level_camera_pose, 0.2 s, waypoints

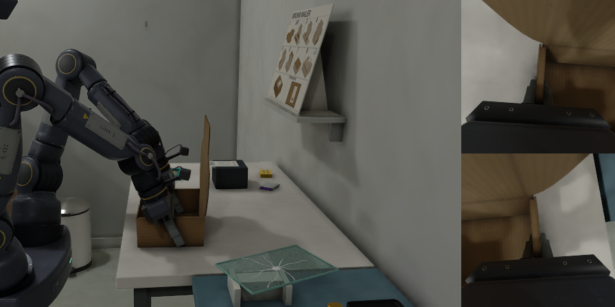R -114 478 1143, 44 90 5, 10 0 -99, 9. L -136 478 1377, 44 90 4, 10 0 -100, 10. Base. Camera 496, 1 22 98, 100 -3 0
R472619536544590505510500401009 L466619594544590504510500400010 B500500500

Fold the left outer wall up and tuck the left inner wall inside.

R472619536547588505509500400035 L466620594547588505509500400036
